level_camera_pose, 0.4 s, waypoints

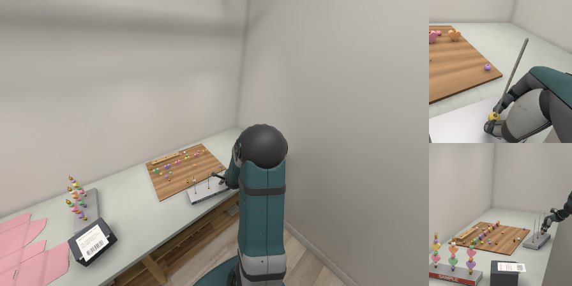R 42 667 564, -39 90 20, 45 0 89, 6, tips 16 32 125, 15 60 126, 7 44 68. Base. Camera 717, 0 57 82, 100 0 0
R511667391461590520545500589006t500500500i500500500m500500500 B500500500

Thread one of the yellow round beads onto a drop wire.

R510667391461590520545500589000t501503499i500495499
